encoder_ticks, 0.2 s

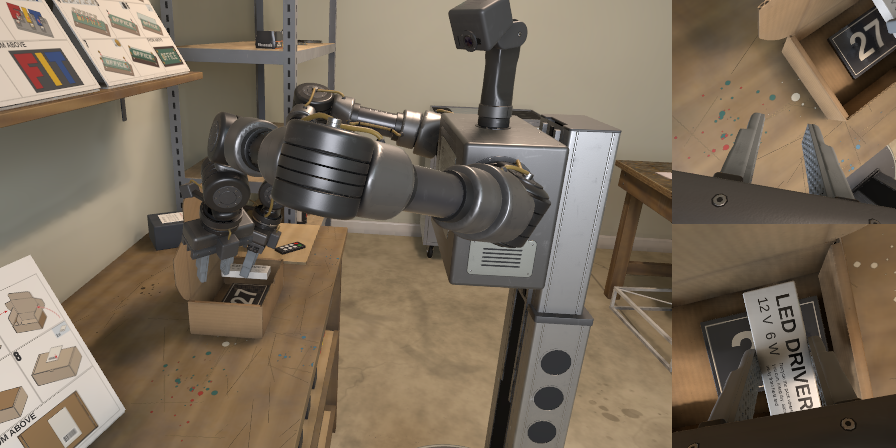R joints 103 7 -112 98 -69 -11 2, 569 -61 897, 35 -1 -94, -2 -100 0, 41. L joints 114 43 -107 108 -59 12 -69, 564 218 1020, 24 -34 -91, -75 -66 5, 34. Torso joints 694. Base. Camera 292 1072 1437, 6 -94 -35, -100 -7 3
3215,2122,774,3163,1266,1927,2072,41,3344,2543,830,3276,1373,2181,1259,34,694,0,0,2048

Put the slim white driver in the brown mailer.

3182,2120,759,3153,1283,1894,2063,32,3344,2543,830,3278,1373,2180,1260,34,694,0,0,2048
